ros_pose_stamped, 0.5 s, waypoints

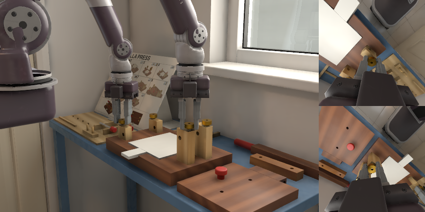R 457 -217 147, 0 0 -100, -76 65 0, 24. L 430 72 98, 0 0 -100, -57 82 0, 26. Base. Camera -122 -876 409, 58 78 -24, 80 -59 -1
right_pose: {position: {x: 0.4568, y: -0.2166, z: 0.1470}, orientation: {x: 0.417, y: -0.909, z: 0.000, w: 0.001}}
right_gripper: {position: 0.0243}
left_pose: {position: {x: 0.4299, y: 0.0724, z: 0.0983}, orientation: {x: 0.297, y: -0.955, z: -0.001, w: 0.001}}
left_gripper: {position: 0.0260}
base: {forward: 0.0000, left: 0.0000, turn_left: 0.000}

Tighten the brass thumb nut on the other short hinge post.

right_pose: {position: {x: 0.4570, y: -0.2156, z: 0.1469}, orientation: {x: 0.098, y: -0.995, z: -0.001, w: 0.001}}
right_gripper: {position: 0.0393}
left_pose: {position: {x: 0.4292, y: 0.0731, z: 0.0984}, orientation: {x: -0.030, y: -1.000, z: -0.001, w: 0.002}}
left_gripper: {position: 0.0410}
base: {forward: 0.0002, left: 0.0000, turn_left: 0.000}
